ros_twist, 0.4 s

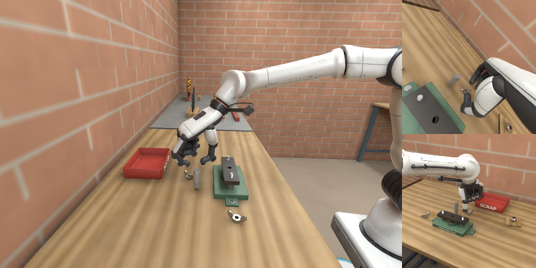R 696 -3 904, 2 0 -100, 88 47 1, 17, tips 24 41 154, 24 96 156, 9 61 104, -14 57 92, -30 56 84. Base. Camera 592 552 1223, 15 -93 -35, -99 -16 2

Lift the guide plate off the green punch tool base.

twist: {linear: {x: -0.066, y: -0.002, z: 0.084}, angular: {x: 0.00, y: 0.00, z: -0.20}}
gripper: {position: 0.016}
thumb: {thumb_x: 0.000, thumb_y: 0.004, thumb_z: -0.002}
index: {index_x: 0.002, index_y: -0.007, index_z: -0.002}
middle: {middle_x: 0.000, middle_y: 0.000, middle_z: -0.004}
ring: {ring_x: -0.001, ring_y: 0.000, ring_z: -0.002}
little: {little_x: -0.001, little_y: 0.000, little_z: -0.004}
cmd_vel: {linear: {x: 0.000, y: 0.000}, angular: {z: 0.000}}
